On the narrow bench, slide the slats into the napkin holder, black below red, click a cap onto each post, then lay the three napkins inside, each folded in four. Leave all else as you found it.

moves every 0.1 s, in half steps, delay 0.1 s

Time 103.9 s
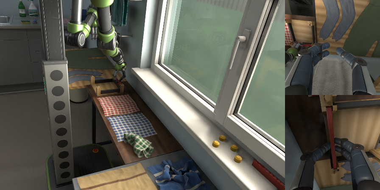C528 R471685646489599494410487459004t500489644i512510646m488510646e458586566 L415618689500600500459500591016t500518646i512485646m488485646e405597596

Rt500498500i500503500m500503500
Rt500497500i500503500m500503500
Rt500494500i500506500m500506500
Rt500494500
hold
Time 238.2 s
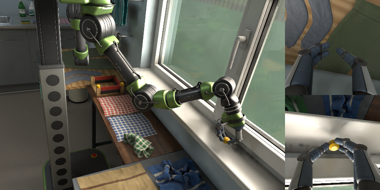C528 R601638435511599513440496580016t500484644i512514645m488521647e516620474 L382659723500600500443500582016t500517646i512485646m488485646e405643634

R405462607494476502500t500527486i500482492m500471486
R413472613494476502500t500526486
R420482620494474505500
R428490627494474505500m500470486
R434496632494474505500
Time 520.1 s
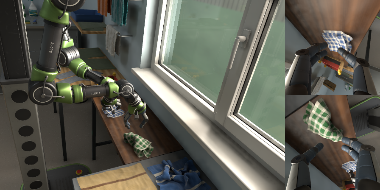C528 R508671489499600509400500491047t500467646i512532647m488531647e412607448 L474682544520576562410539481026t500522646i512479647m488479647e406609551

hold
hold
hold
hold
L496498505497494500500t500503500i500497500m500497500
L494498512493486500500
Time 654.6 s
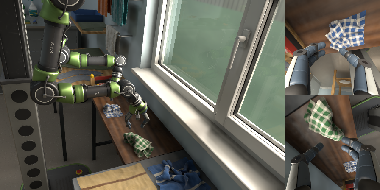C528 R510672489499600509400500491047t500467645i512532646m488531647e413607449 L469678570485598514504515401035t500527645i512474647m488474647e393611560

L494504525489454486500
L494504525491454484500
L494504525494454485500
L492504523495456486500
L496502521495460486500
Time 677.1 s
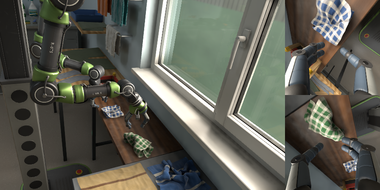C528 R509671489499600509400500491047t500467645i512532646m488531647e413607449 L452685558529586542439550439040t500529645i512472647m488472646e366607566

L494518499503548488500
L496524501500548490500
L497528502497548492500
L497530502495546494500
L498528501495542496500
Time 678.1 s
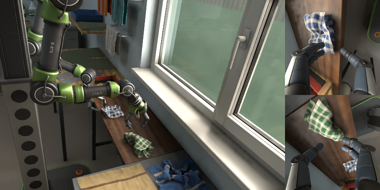C528 R509671489499600509400500491047t500467645i512532646m488531647e413607449 L452693558555582516421558478040t500529645i512472647m488472646e356604565

hold
hold
L500500500
hold
L507500502
L515500506
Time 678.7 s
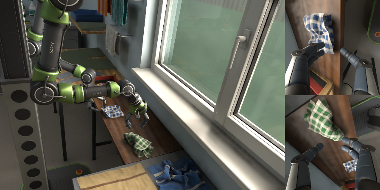C528 R509671489499600509400500491047t500467645i512532646m488531647e413607449 L452694558556582515421558479040t500529645i512472647m488472646e356604564

L524500509
L528502511
L528502511
L526502511
L518500507
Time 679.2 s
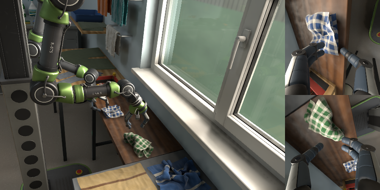C528 R509671489499600509400500491047t500467645i512532646m488531647e413607449 L456694559556582515421557479040t500529645i512472647m488472646e360605562

hold
hold
hold
hold
L498500494
L497500490
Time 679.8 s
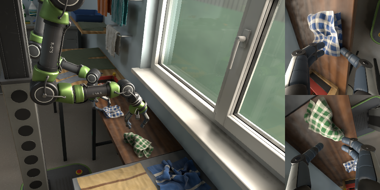C528 R509671489499600509400500491047t500467645i512532646m488531647e413607449 L458694560556582515421557479040t500529645i512472647m488472646e362606561

L496500485
L496500485
L500500483
L507500482
L513500480
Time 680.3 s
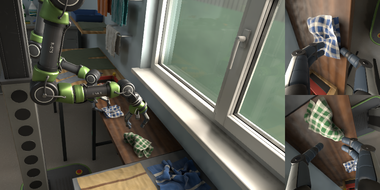C528 R509671489499600509400500491047t500467645i512532646m488531647e413607449 L458694557556582515421558479040t500529645i512472647m488472646e362606563

L516500481
L512500486
hold
hold
hold
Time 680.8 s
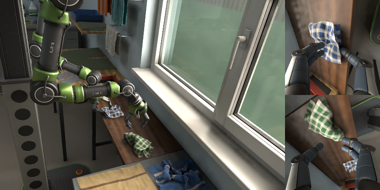C528 R509671489499600509400500491047t500467645i512532646m488531647e413607449 L461694555555582515421557479040t500529645i512472647m488472646e364607564

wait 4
L502500499
hold
hold
Lt500501501
hold
hold
L497500502t500495500i500505500m500504500
Lt500494500
L494498502t500494499i500505500m500504500
L492498503t500494499i500505500m500504500
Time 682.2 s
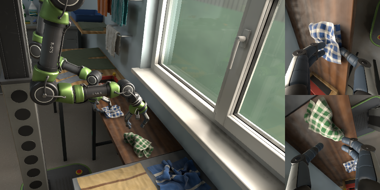C528 R509671489499600509400500491047t500467645i512532646m488531647e413607449 L461694555555582515421557479034t500525646i512475647m488474646e365607564

L492498503t500494500i500505500m500504500
L492498503i500505500m500504500
L492498503t500496500i500505500m500504500
L492498503t500495500i500505500m500504500
L492498503t500495500i500505500m500504500
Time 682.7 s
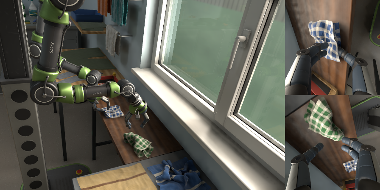C528 R509671489499600509400500491047t500467645i512532646m488531647e413607449 L460694555556582515421557479020t500518646i512482647m488480646e363607564

L494498502t500495500i500505500m500504500
L494498502t500495500i500505500m500504500
L494498502t500495500i500505500m500504500
L494498502t500495500i500505500m500504500
L495498504t500495500i500505500m500504500
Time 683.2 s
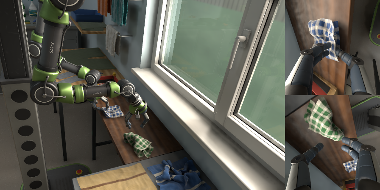C528 R509671489499600509400500491047t500467645i512532646m488531647e413607449 L458694556556582515421557479006t500510646i512489647m488485646e362606564

Lt500495500i500505500m500504500
Lt500495500i500505500m500504500
Lt500495500i500506500m500504500
Li500507499m500504500
Lm500505500
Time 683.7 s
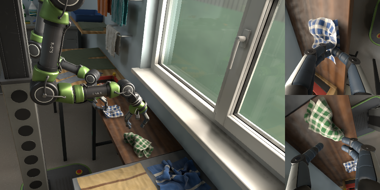C528 R509671489499600509400500491047t500467645i512532646m488531647e413607449 L458693556556582515421557479000t500505647i512493649m488492647e362606564

Lt500497498i500504498m500505500
Lm500506500
Lm500506499
Lt500491496i500509496m500506497
Lt500479488i500518491m500514492
Lt500469480i500526486m500522487
L502492499500504500500t500467477i500528484m500525485
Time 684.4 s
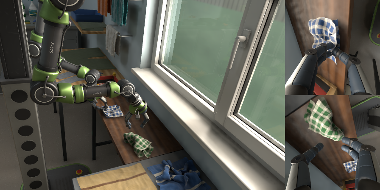C528 R509671489499600509400500491047t500467645i512532646m488531647e413607449 L458693556556582515421557479000t500505646i512495648m488495647e362606564

L507482500500510500500
L516468498500520500500
L525462496500530500500
L532462493500538500500
L537466490501546502500
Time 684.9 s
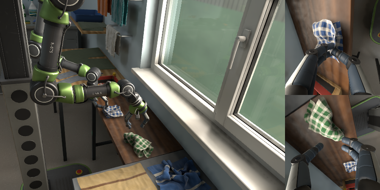C528 R509671489499600509400500491047t500467645i512532646m488531647e413607449 L460690556557582510419557486000t500504645i512497647m488495646e362606563

L539470488500548503500
L540474487501550504500
L540482487500550507500
L538492487503550510500i500525485
L536500488505548516500
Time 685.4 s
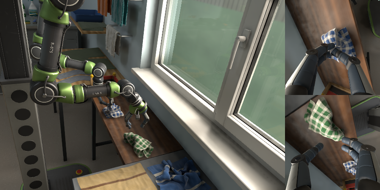C528 R509671489499600509400500491047t500467645i512532646m488531647e413607449 L468684554555583492418556512000t500503645i512498647m488495646e368608561

L534506489506548518500
L534510489507546520500
L534512489510546520500
L533512490513546520500
L530514490514546519500
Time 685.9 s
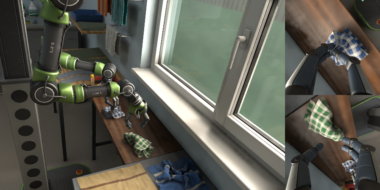C528 R509671489499600509400500491047t500467645i512532646m488531647e413607449 L475685551540589480421545541000t500503645i512498647m488495646e382610560

L526518491516544521500
L521522492518542521500
L518524494518540521500t500470479
L515522494519536518500
L511518494516530515500
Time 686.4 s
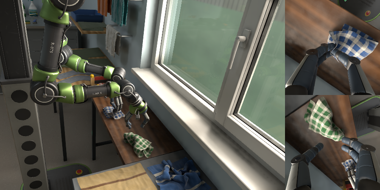C528 R509671489499600509400500491047t500467645i512532646m488531647e413607449 L479689550521596480431529567000t500503645i512498647m488495646e397611559

L506514495513522510500
L503508498509514506500
hold
hold
L498500501
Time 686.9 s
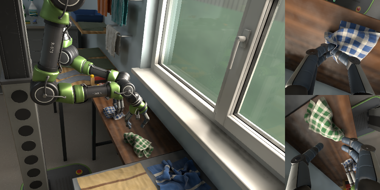C528 R510671489499600509400500491047t500467645i512532646m488531647e413607449 L481692549511598486441518578000t500503645i512498647m488495646e404610557

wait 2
L494498499500502500500
L490498500
L484498499500504500500
L481498502500506500500
L481498502
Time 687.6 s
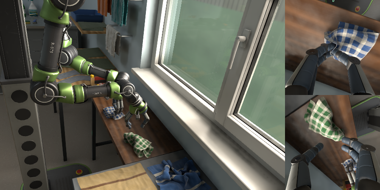C528 R510671489499600509400500491047t500467645i512532646m488531647e413607449 L480692549511598486442518579000t500503645i512498647m488495646e403610557

L486498501
L490500500500504500500
L494500499
hold
L497498500500500500500
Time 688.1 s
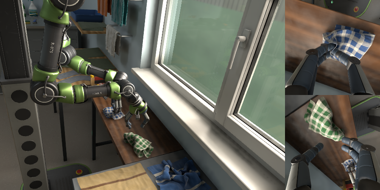C528 R509671489499600509400500491047t500467645i512532646m488531647e413607449 L478692549510598486444517581000t500503645i512498647m488495646e400610558

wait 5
L497500500
hold
hold
L497498500t500474482i500521487m500521488
Lt500490492i500507494m500507494
L497498500t500510499i500490499m500492499
Lt500517501i500484500m500486500
Lt500519502i500483501m500485502
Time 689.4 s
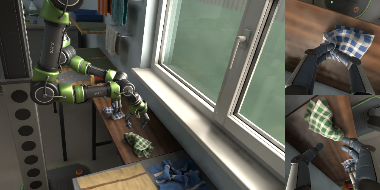C528 R510671489499600509400500491047t500467645i512532646m488531647e413607449 L478692549510598486444517581000t500504643i512495646m488494645e400610558

Lt500512502i500489501m500490502
Lt500504501i500496501m500496501
hold
Lt500499500i500501500m500501500
hold
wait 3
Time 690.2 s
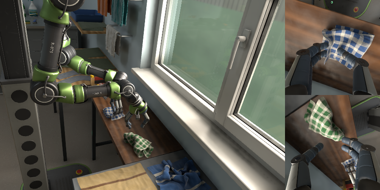C528 R510671489499600509400500491047t500467645i512532646m488531647e413607449 L478692549510598486444517581023t500521646i512481647m488481647e400610558

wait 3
L501494494
L503488488499498498500
L504476485495494496500
L502468486488486491500
L497462492483480488500
L493462498480474483500
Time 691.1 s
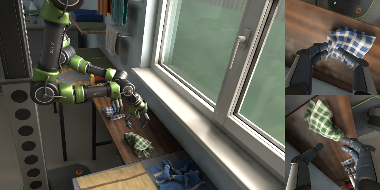C528 R510672489499600509400500491047t500467645i512532646m488531647e413607449 L478689547513598483441521578023t500521646i512481647m488481647e399610558

L492464503480474483500
L491466504481474482500
L492472503484478485500
L494478502488484487500
hold
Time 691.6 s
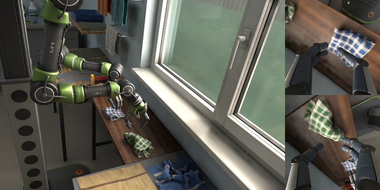C528 R509671489499600509400500491047t500467645i512532646m488531647e413607449 L477682547528593475432538563023t500521646i512481647m488481647e390611559

hold
L498496501499498498500
hold
hold
hold
L494500509501506502500t500503500i500496500m500496500
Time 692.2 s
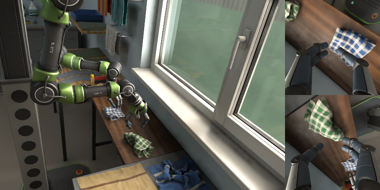C528 R509671489499600509400500491047t500467645i512532646m488531647e413607449 L477681547531591473431541560023t500521646i512481647m488481647e387611560

L490502520502512503500t500509500i500490500m500490500
L482502536504524505500t500509500
L479504548505532504500
L475504556506538505500
L475506559509538506500
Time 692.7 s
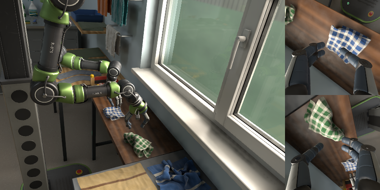C528 R509671489499600509400500491047t500467645i512532646m488531647e413607449 L475681552526592472437539567040t500529646i512472647m488472647e387611559

L475514554514536509500
L478524547518532511500
L482532536522526513500
L486536528524520512500
L490532520523516510500
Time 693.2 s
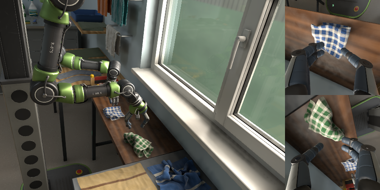C528 R509671489499600509400500491047t500467645i512532646m488531647e413607449 L471685562514596475453529583042t500530646i512471647m488471647e387611559

L494526515519512508500
L496516508
hold
L497502502503500500500
L498500501
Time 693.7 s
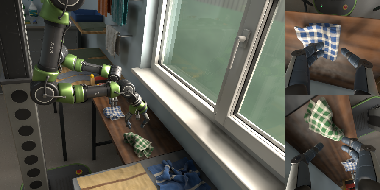C528 R509671489499600509400500491047t500467645i512532646m488531647e413607449 L470690565507599485459516590042t500530646i512471647m488471647e389611559

hold
hold
L499504498503500500500
L499510498504500502500
L499518498507500502500
L499524498508500504500
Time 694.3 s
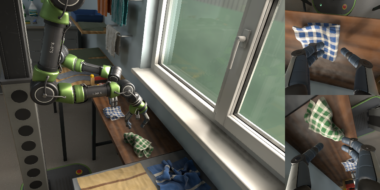C528 R509671489499600509400500491047t500467645i512532646m488531647e413607449 L469690565507599487458515590042t500530646i512471647m488471647e390611559

L499528498508500504500
L499526498508500504500
L499522498508500504500
L499518498507500502500
hold
